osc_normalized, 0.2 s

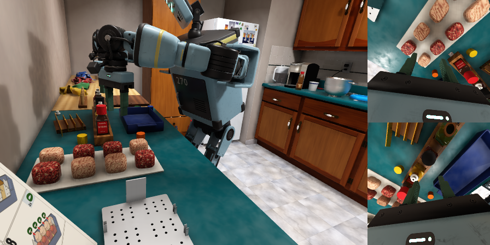R 508 -85 199, 2 -2 -100, -82 -57 -1, 48. L 583 213 192, 0 -1 -100, 26 -97 1, 58. Base. Camera 826 826 378, -62 -72 -32, -77 63 7

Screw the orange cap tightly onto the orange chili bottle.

[-0.078, 0.179, -0.086, -0.010, 0.007, 0.532, 0.12, 0.000, 0.000, 0.000, 0.000, 0.000, 0.000, -0.06, 0.000, 0.000, 0.000]
